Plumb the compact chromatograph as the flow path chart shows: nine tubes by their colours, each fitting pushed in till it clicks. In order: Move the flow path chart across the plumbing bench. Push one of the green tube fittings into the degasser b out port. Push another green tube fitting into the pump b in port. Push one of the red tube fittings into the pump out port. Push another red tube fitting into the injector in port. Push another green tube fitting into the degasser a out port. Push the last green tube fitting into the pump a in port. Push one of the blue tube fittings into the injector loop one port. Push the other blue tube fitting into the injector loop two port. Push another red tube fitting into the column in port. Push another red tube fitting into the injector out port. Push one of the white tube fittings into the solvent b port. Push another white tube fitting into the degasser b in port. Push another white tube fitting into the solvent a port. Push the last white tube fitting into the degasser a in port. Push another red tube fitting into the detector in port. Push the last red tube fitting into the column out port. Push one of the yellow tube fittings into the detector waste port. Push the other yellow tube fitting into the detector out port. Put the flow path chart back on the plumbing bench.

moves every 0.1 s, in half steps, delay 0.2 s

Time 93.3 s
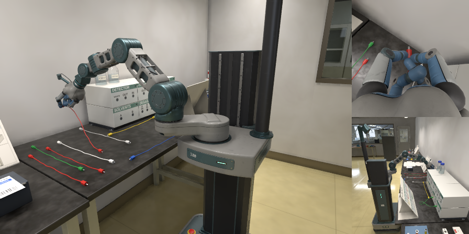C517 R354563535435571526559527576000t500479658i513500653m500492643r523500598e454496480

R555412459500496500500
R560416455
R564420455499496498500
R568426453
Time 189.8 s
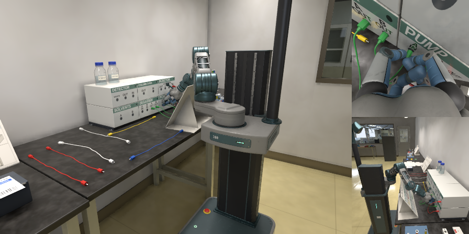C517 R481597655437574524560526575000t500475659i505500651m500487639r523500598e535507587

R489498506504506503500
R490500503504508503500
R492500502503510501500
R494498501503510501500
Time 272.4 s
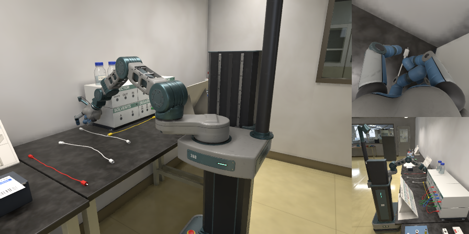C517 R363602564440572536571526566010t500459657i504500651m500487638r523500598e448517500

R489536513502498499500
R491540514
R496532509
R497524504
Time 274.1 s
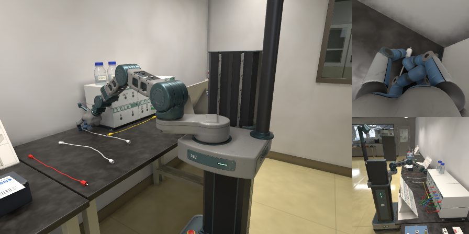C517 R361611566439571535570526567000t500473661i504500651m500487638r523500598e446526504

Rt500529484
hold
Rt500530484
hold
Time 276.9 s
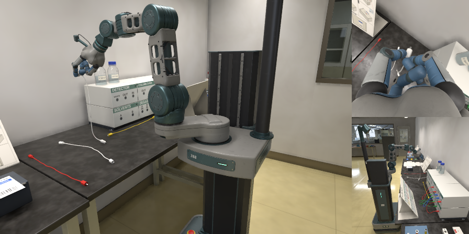C517 R393523513434571523555525580000t500474660i504500651m500487638r523500598e488476451

R563524596
R568528588
R569530577
R547520548
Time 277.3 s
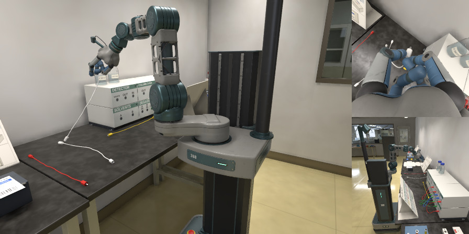C517 R406527531434571522554525580000t500474660i504500651m500487638r523500598e489476460

hold
hold
hold
hold
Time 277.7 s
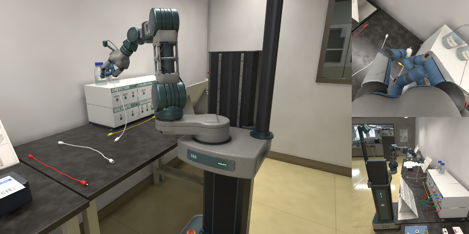C517 R411530537434571522554525580000t500474660i504500651m500487638r523500598e489476464

R500500500
hold
R500502500
hold
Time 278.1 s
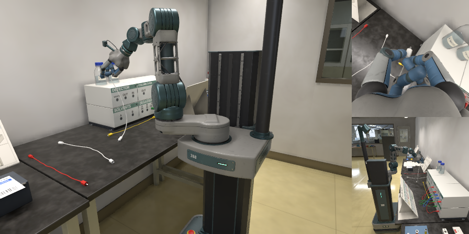C517 R412530537434571522554525580000t500474660i504500651m500487638r523500598e489476464

hold
hold
R537518524
R575534545
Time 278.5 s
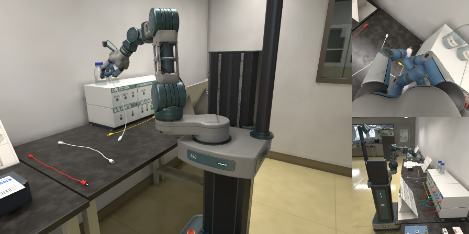C517 R412530537434571522554525580000t500474660i504500651m500487638r523500598e489476464

R597542556
R595544552
R593546549
R594546550
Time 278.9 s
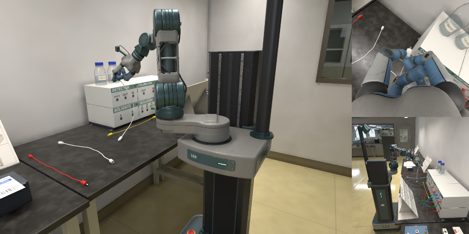C517 R429538547433571522554525580000t500474660i504500651m500487638r523500598e492476471

R589546555
R583548560
R575552567
R571554571
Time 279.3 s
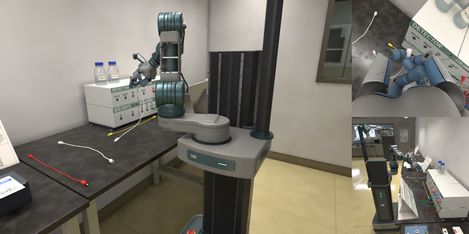C517 R447548559433571522554525580000t500474660i504500651m500487638r523500598e497478484

R562556576499500498500
R556556581
R550558584
R549558585
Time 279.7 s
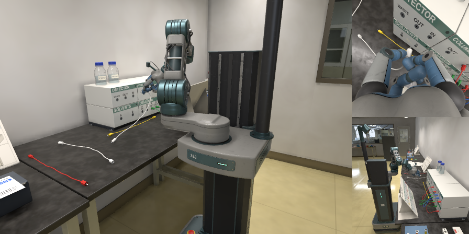C517 R460560576434572521554526580000t500474660i504500651m500487638r523500598e505483503

R549556585
R545558583
R521564566
R489566540
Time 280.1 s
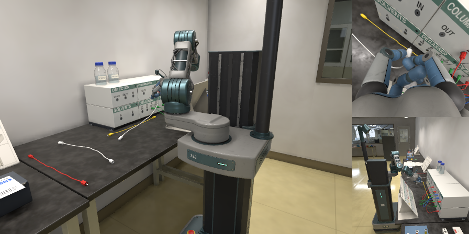C517 R470572594434572521554526580000t500474660i504500651m500487638r523500598e513493522

R456556502
R435544471
R423536456
R423536456
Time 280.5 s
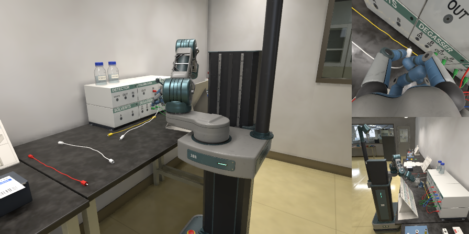C517 R463584596434572521554526580000t500474660i504500651m500487638r523500598e510499527

R428538461
R432540468
R441538481
R453534495
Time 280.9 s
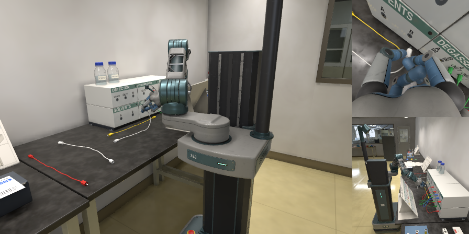C517 R448593588434572522554526580000t500474660i504500651m500487638r523500598e501500524

R473520500
hold
hold
hold
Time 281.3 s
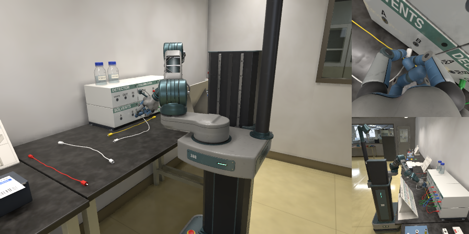C517 R441597587434572522554526580000t500474660i504500651m500487638r523500598e497503525

hold
hold
hold
R500500500500506500500
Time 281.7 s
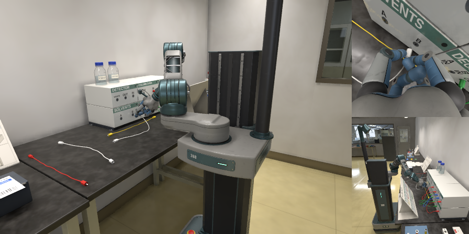C517 R442597587434572522554525580000t500474660i504500651m500487638r523500598e497503525

R498500501500514500500
R496500500500522500500
R496498500499526498500
R494498501497524499500
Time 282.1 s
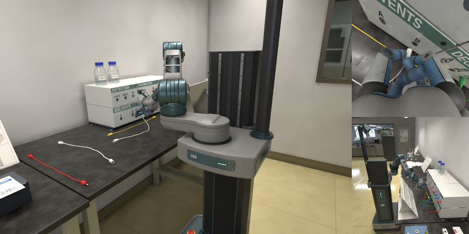C517 R441597587436572528561526575000t500474660i504500651m500487638r523500598e495501523

R492498502500518500500
R491500505500510500500
R490498507
R490498507
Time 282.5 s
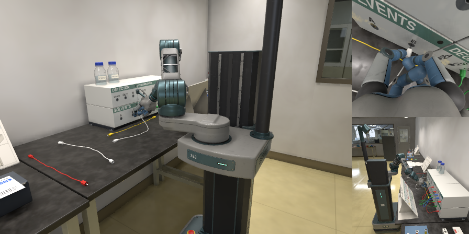C517 R440597588441572535571526566000t500474660i504500651m500487638r523500598e492500519

R492498506
hold
R494500505
hold
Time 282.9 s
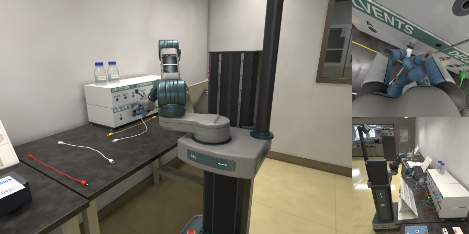C517 R439597589441573535571526566000t500474660i504500651m500487638r523500598e491500519

hold
R495500503502504499500
R494500501502506499500
R494500501500508500500
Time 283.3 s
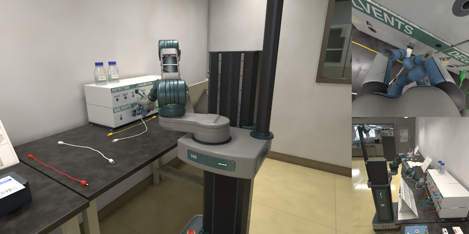C517 R439597589441573535571526565000t500474660i504500651m500487638r523500598e491500519

R494502501500508500500
R493500504
R490500507
R488500508
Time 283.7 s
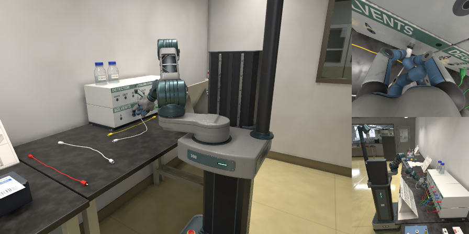C517 R438597588443573538574526562000t500474660i504500651m500487638r523500598e490499517

R488500508
R488500511
R488500511
hold
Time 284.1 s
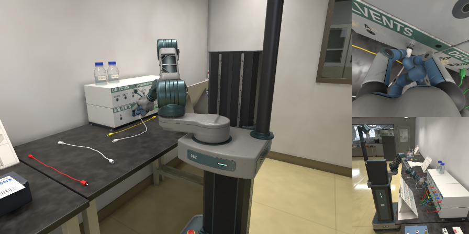C517 R438597589443573537574526562000t500474660i504500651m500487638r523500598e490499518

hold
hold
hold
R501500502
